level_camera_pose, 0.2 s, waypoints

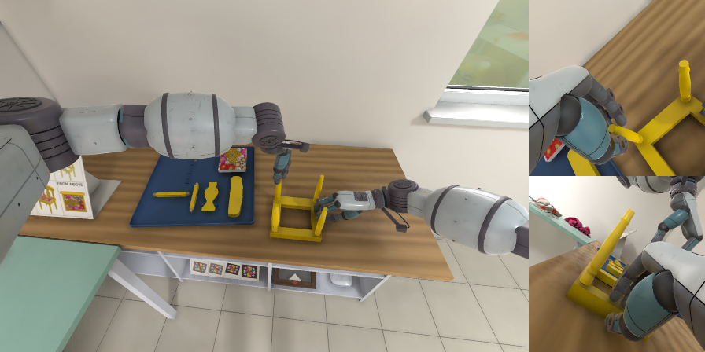R 208 649 429, -56 82 6, -82 -57 7, 18, tips 21 38 153, 30 77 154, 6 77 154. L 49 532 513, -5 98 -17, -30 -18 -94, 13, tips 21 -41 153, 34 -75 154, 9 -74 154. Base. Head 6 46. Camera 685, 0 72 69, 100 0 0
R552662357444582506418443507018t500500500i500500500m500500500 L512633378495598483470482406013t500500500i500500500m500500500 B500500500 E500500

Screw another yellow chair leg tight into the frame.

R552664357444583506418444509004i500500501m500491497 L513633378502598483515483403007t500497500i500504500m500504500
